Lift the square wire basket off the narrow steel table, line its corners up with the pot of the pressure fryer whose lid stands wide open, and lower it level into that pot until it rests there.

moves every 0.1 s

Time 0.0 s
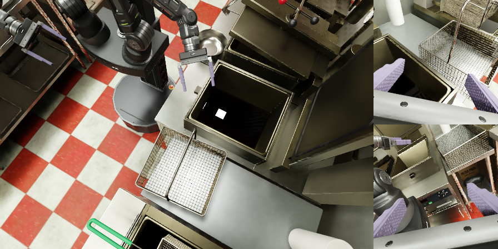C571 R365690394583543465451527417110e317640499 L515699355519555419402516488110e431622431

hold
L501499496500500498500
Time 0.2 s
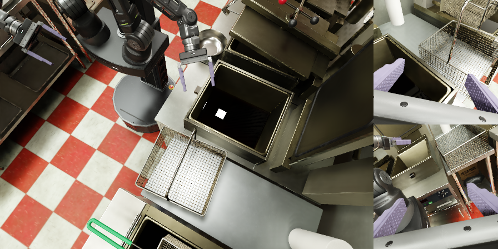C571 R365690394583543465451527417110e317640499 L515699355519555419402516488110e431622431

L502497490500500496500
L502493478501499492500
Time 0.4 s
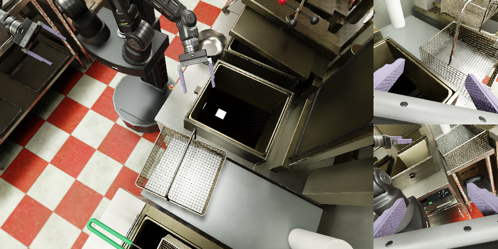C571 R365691394583543465451527417110e317640499 L516699352522554419403520488110e431622432

L504489466501498488460
L504487458501498484460
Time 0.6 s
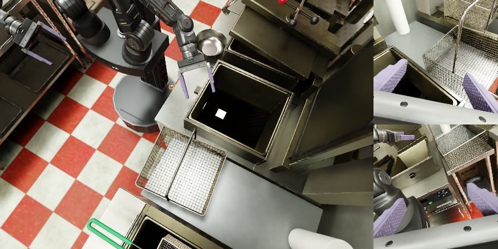C571 R365691394583543465451527417110e317640499 L516697346526553419405527487101e430623433

L503486453502497483465e503499499
L499484452504498483500e503498493
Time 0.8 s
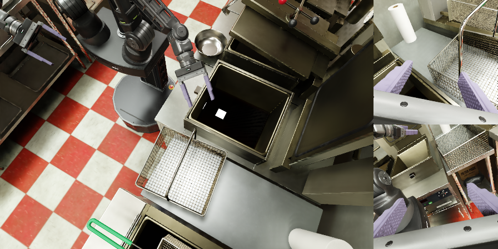C571 R365691394583543465451527417110e317640499 L517694335534550421409540486083e432622433

L495484451505499483500e503498488
L489484451507500483500
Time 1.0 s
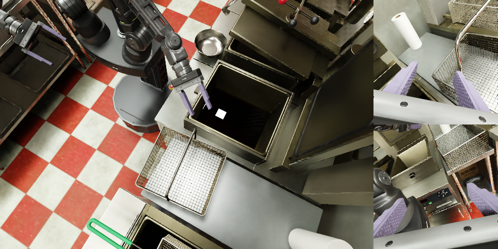C571 R365691394583543465451527417110e317640499 L515690322543549424417554488066e433622430

L483485453509501484500
L479484456509502486500
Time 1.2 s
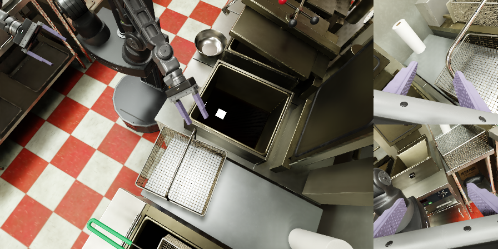C571 R365691394583543465451527417110e317640499 L512688314547549426422562492066e436621427

L476485460509504489500
L474488463510505490500e536498488
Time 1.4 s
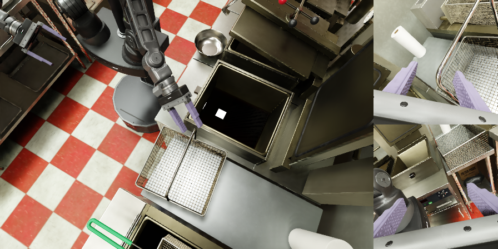C571 R365691394583543465451527417110e317640499 L506684303549550429429570500066e447620428

L471490463511506490500e527500477
L468491463512507491500e527502473
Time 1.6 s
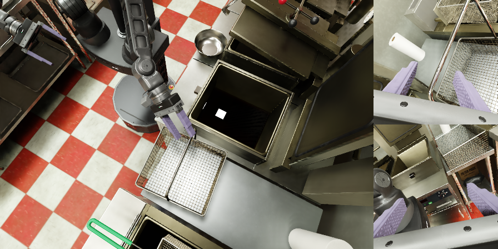C571 R365691394583543465451527417110e317640499 L499682295550553431435575510066e453620423

L472495467511507493500
R501499501 L479498473508506495500
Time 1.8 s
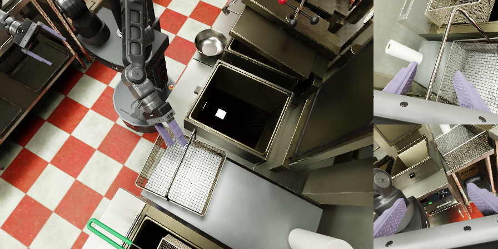C571 R365691394583543465451527417110e317640499 L493681288549556433439577520066e459621416

L489501482505505496500
L496502491503503497500
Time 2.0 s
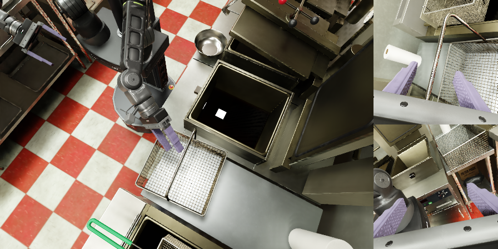C571 R365690394583543465451527417110e317640499 L491682284549557434442578524066e463622412

L499501497
L499499500500501500500
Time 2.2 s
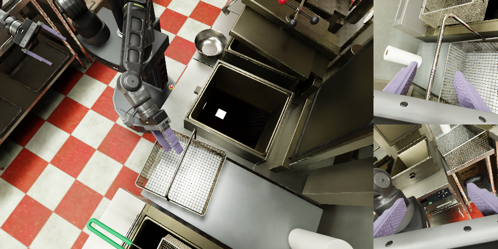C571 R365690394583543465451527417110e317640499 L491682284549557434443578525066e464623411

L500499501
hold
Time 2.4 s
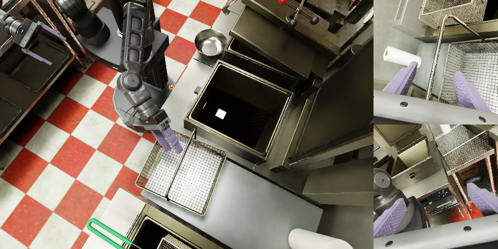C571 R365690394583543465451527417110e317640499 L491682284548557434443578526066e464623411

hold
hold
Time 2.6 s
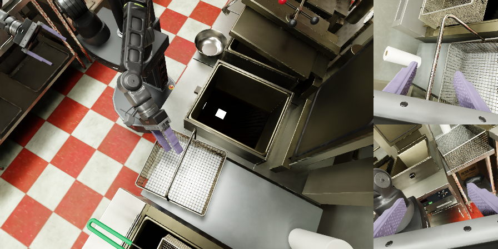C571 R365690394583543465451527417110e317640499 L491682284548557434443578526066e464623411

L501499502
hold
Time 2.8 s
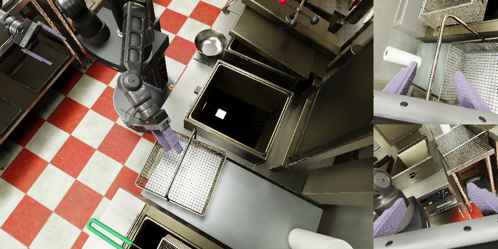C571 R365690394583543465451527417110e317640499 L491682284548557434443578525066e463623411

hold
L504502497
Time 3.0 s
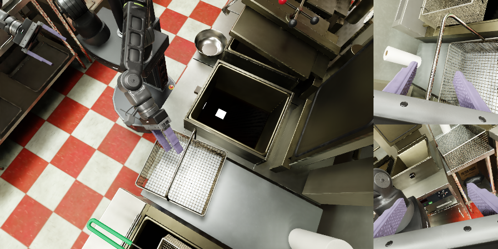C571 R365690394583543465451527417110e317640499 L491682284548557434443578525066e463623411

L508507492
L513513486
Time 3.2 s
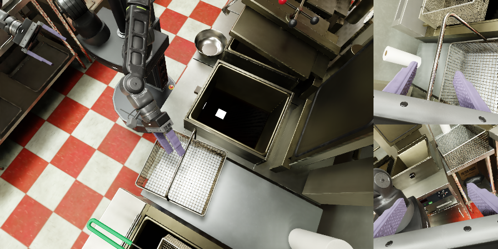C571 R365690394583543465451527417110e317640499 L493684281548557434443578525066e465623409

L516517481500500500476
L517517480
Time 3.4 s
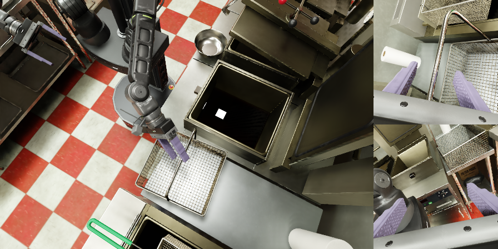C571 R365690394583543465451527417110e317640499 L497688277548558434442578526066e469626404

L514515483500500500465
L509509489
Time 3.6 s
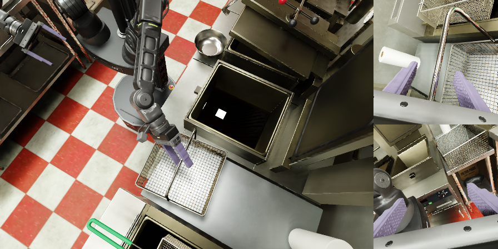C571 R365690394583543465451527417110e317640499 L500692273548558434442577526064e473628400

L506505495499500500500
L503501499
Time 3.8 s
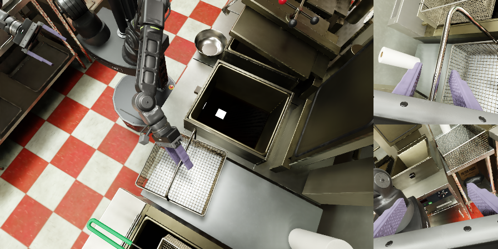C571 R365690394583543465451527417110e317640499 L501693272548558434442578525046e475629398

hold
hold
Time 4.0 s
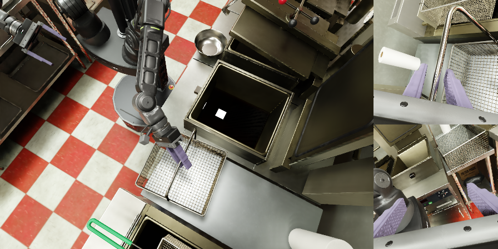C571 R365690394583543465451527417110e317640499 L501693272548557434442578525031e475629398

L500499501500500500468
hold
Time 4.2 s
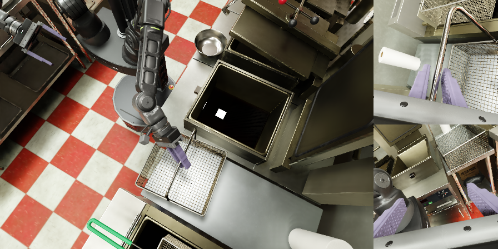C571 R365690394583543465451527417110e317640499 L501693272548558434442578525018e475629398

hold
hold
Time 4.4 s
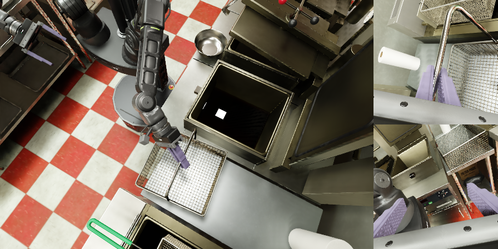C571 R365690394583543465451527417110e317640499 L501693272548558434442578525010e475630398

hold
hold
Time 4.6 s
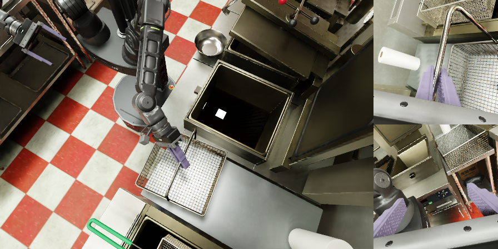C571 R365690394583543465451527417110e317640499 L501693272548558434442578525010e475630398

hold
hold
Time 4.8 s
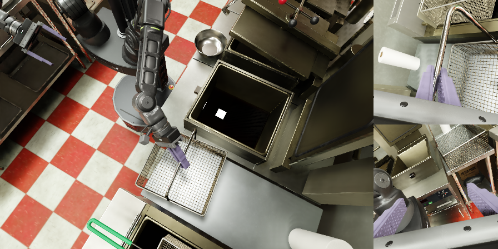C571 R365690394583543465451527417110e317640499 L501693272548558434442578525010e475630398

hold
hold
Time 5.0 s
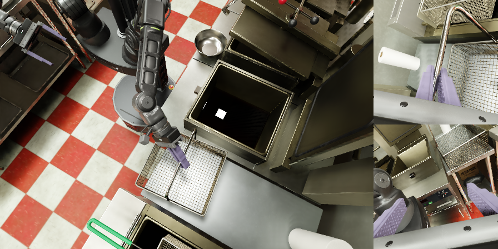C571 R365690394583543465451527417110e317640499 L501693272548558434442578525010e475629398

L500498501
L500497501
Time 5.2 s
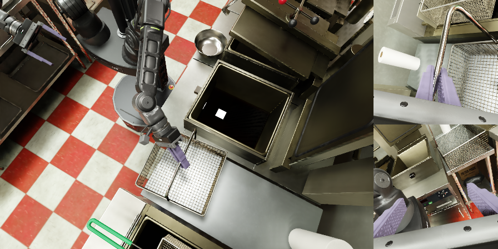C571 R365690394583543465451527417110e317640499 L501693272548558434442578525010e475629398

hold
hold
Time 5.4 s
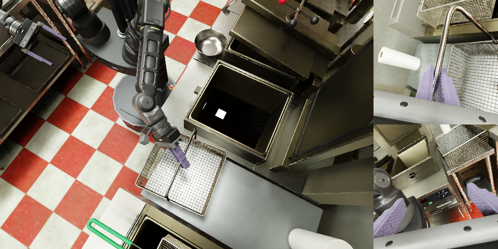C571 R365690394583543465451527417110e317640499 L501693272548558434442578525010e475629398

L500494501
L500488501
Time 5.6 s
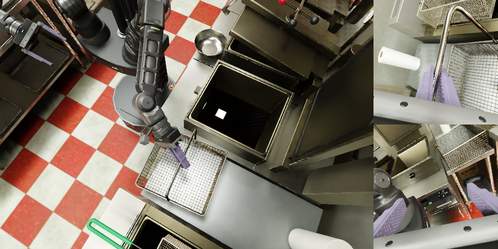C571 R365690394583543465451527417110e317640499 L501692272548558434442577526010e475629398

L500478501
L499469502
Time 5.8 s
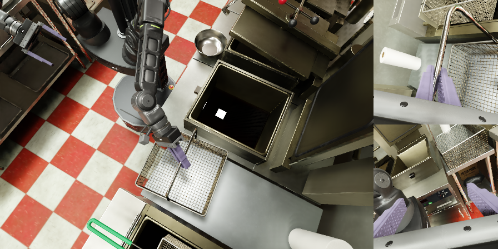C571 R365690394583543465451527417110e317640499 L501688272548558435442577526010e474629398

L498456503
L498449503
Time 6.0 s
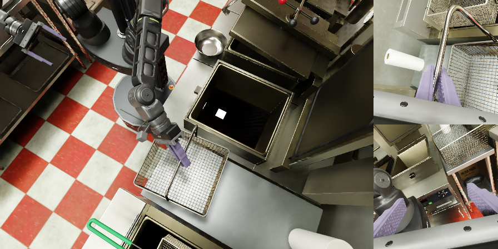C571 R365690394583543465451527417110e317640500 L501679272548558434442577526010e473628400

L499446503499501500500
L501446503
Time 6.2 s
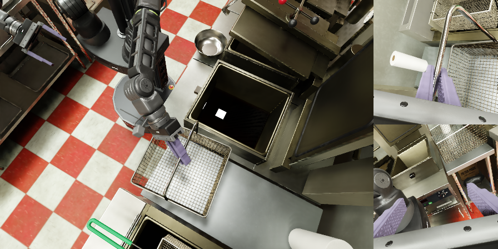C571 R365690394583543465451527417110e317640500 L501668272547559434442577527010e471627401

L503446506498501500500
L507450511498501500500
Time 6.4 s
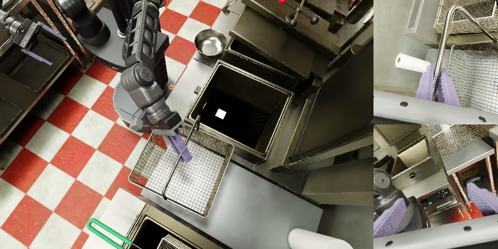C571 R365690394583543465451527417110e317640500 L502657273546558433442577527010e470626402

L514457517498501500500
L519466524499501499500
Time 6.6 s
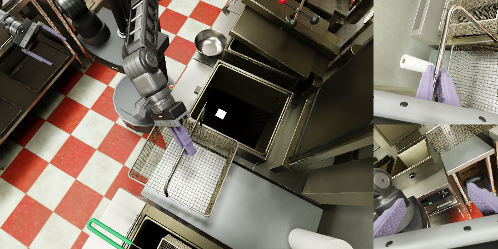C571 R365690394583543465451527417110e317640499 L506649277545558432442577527010e469625405

L525476530500501499500
L529483535500501499500e482492521
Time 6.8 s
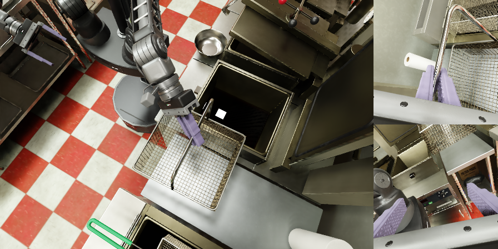C571 R365690394583543465451527417110e317640499 L510646281545557431443577528010e466623410

L533490538500501500500e486494523
L534494540e496497524
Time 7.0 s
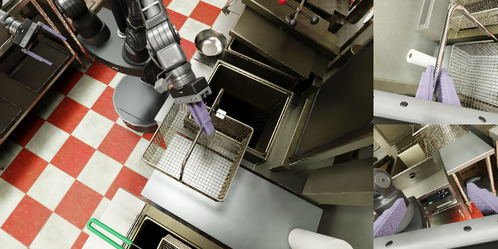C571 R365690394583543465451527417110e317640499 L519644291544557430444578529010e462622416

L534496540501500500500e504499525
L535497540501500499500e508501525
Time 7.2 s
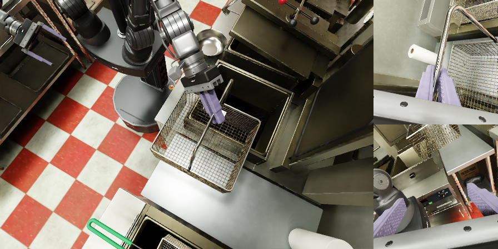C571 R365690394583543465451527417110e317640499 L527644299543558430444577530010e463622421

L535497540e511502525
L535497541500499500500e514504526
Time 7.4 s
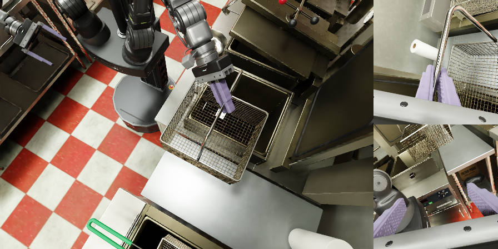C571 R365690394583543465451527417110e317640499 L533645305543557430445578530010e466622427

L534496541e517506525
L534497540e519509525
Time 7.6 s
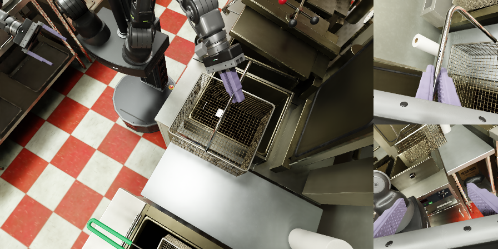C571 R365690394583543465451527417110e317640499 L541645314543558430444578530010e469623433

L534497540e521511525
L534497539e523514525
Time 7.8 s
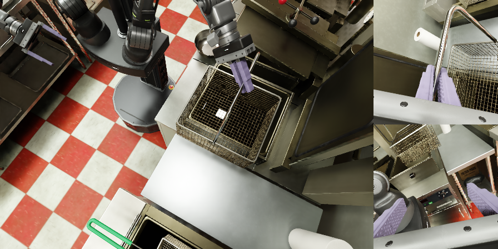C571 R365690394583543465451527417110e317640499 L548645322543558430444577530010e474626438

L533496538e525517524
L531497536499500500500e526520523
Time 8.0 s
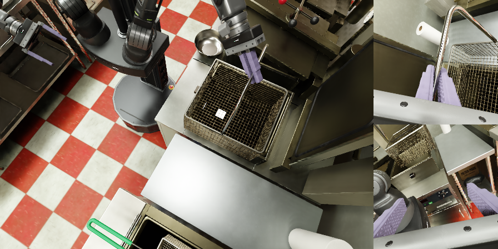C571 R365690394583543465451527417110e317640499 L558645332543558431444577530010e480630444

L527497533e525520521
L524496529e522519517
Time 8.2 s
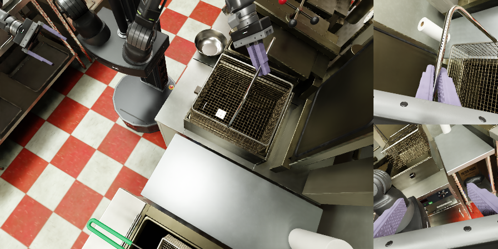C571 R365690394583543465451527417110e317640499 L564645339543558430445577531010e486634448

L520496524e515514511
L516497521e512512508
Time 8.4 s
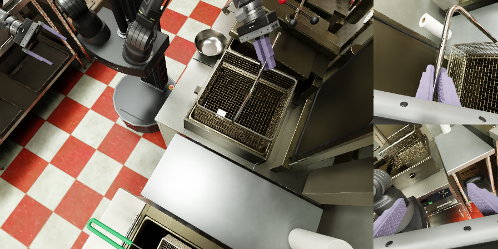C571 R365690394583543465451527417110e317640499 L569645344542558430444577530010e490638451

L512496517e511512507
L509496513
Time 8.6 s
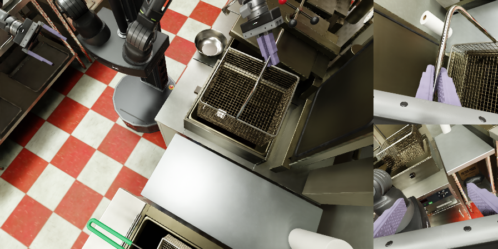C571 R365690394583543465451527417110e317640499 L572645347543558430444577530010e492641453

L505496509
L501496505
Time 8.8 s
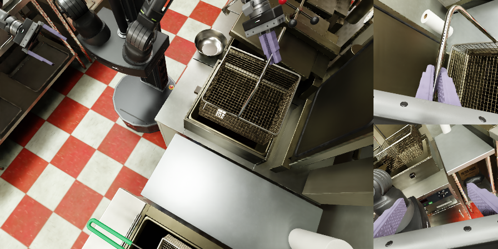C571 R365690394583543465451527417110e317640499 L574645349543558430444578530010e493642453

L499496503
hold
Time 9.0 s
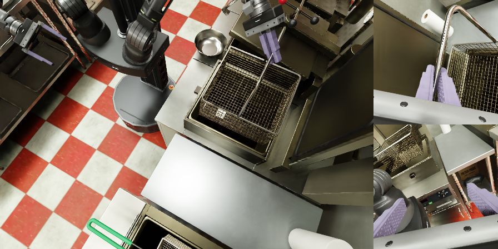C571 R365690394583543465451527417110e317640499 L574645349543557430444578530010e493642454

hold
hold
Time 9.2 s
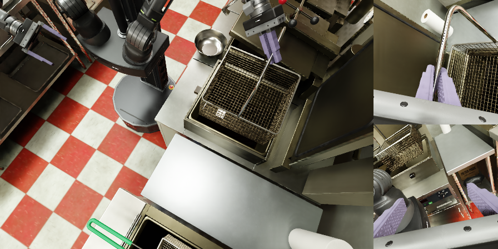C571 R365690394583543465451527417110e317640499 L574646349543557430444578530010e493642453

hold
hold
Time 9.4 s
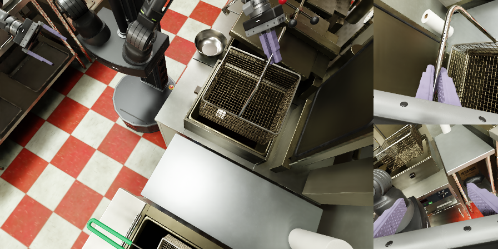C571 R365690394583543465451527417110e317640499 L574645349543557430444578529010e493642454

L496496501
hold
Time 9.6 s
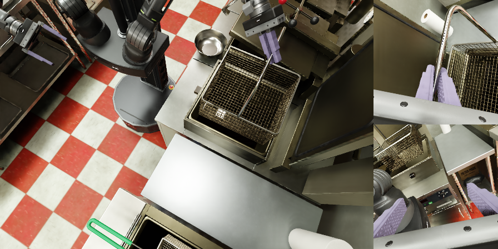C571 R365690394583543465451527417110e317640499 L574645349543558430444577530010e493642453

L496496501
L497496502
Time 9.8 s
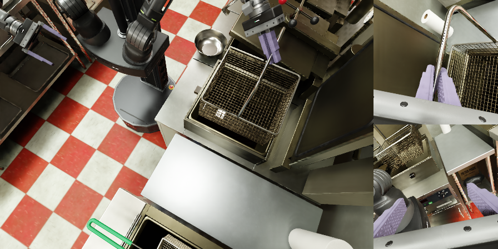C571 R365690394583543465451527417110e317640499 L573645349543557430444578529010e493642454

hold
hold
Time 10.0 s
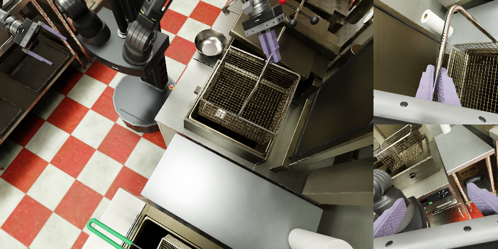C571 R365690394583543465451527417110e317640499 L573645349543558430444577530010e493642454

L498498501
L498500501
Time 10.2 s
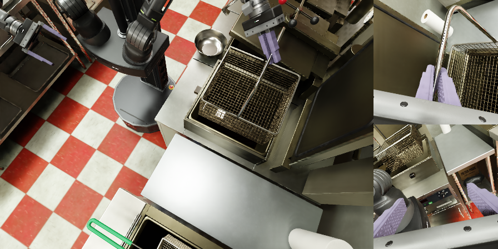C571 R365690394583543465451527417110e317640499 L573646349543557430444578530010e493642454

L497506502500501500500
L497511502501501501500
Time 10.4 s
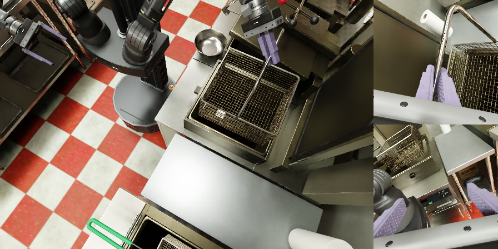C571 R365690394583543465451527417110e317640499 L573647349543557430445578530010e493643455

L498517501
L498521501
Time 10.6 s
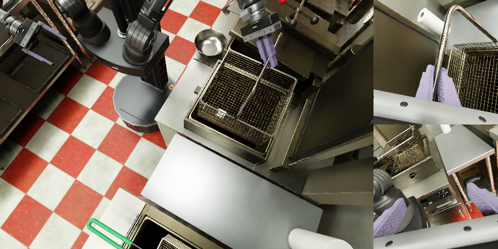C571 R365690394583543465451527417110e317640499 L573652349542558430444577530010e493644456

L498527502
L498532502e499506511
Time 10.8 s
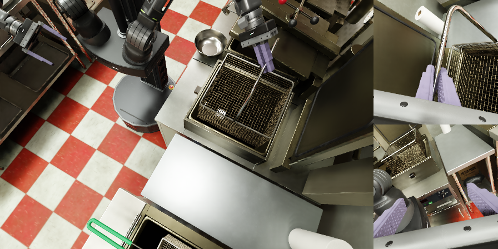C571 R365690394583543465451527417110e317640499 L573660349542558430444577530010e493645459

L498536502e498505510
L497537502e499505509
